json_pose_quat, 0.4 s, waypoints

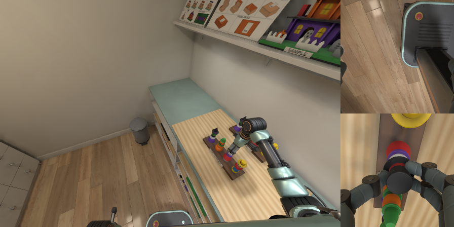R 441 -409 968, 0 0 -100, -53 85 0, 18, tips 0 -17 144, 12 18 146, -12 18 146. L 124 249 806, 0 0 -100, -1 -100 0, 126, tips 0 75 145, 12 -74 147, -12 -74 147. Base. Camera 132 -5 1614, 70 -4 -71, -5 -100 0
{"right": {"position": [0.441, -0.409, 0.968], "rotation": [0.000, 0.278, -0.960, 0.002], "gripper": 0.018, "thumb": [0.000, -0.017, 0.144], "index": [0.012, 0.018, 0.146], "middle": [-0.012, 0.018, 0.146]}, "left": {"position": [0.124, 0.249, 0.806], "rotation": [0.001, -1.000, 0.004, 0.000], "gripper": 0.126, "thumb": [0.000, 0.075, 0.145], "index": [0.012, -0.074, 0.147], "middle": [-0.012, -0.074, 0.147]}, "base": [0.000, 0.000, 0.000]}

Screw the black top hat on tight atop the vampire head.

{"right": {"position": [0.439, -0.408, 0.967], "rotation": [0.002, -0.188, -0.982, 0.001], "gripper": 0.003, "thumb": [0.000, 0.003, 0.135], "index": [0.012, 0.001, 0.140], "middle": [-0.012, 0.000, 0.139]}, "left": {"rotation": [0.002, -1.000, 0.004, -0.001]}}
